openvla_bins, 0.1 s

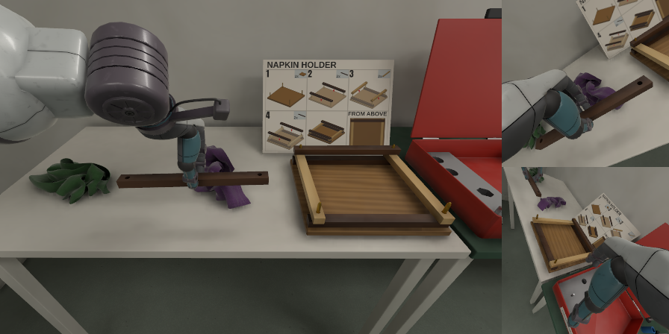R 553 -29 391, 0 81 58, -64 -45 63, 119, tips 21 -12 152, 30 128 154, 6 128 155. L -116 15 490, -1 82 58, 3 58 -82, 18, tips 22 -39 152, 30 -77 154, 6 -78 154. Base. Head 0 35. Camera 432, 0 -81 -58

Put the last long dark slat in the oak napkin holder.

128 128 128 128 128 128 255 128 128 128 128 128 128 128 128 128 146 128 127 128 128 128 6 128 128 128 128 128 128 128 128 128 128 128 128 128 128
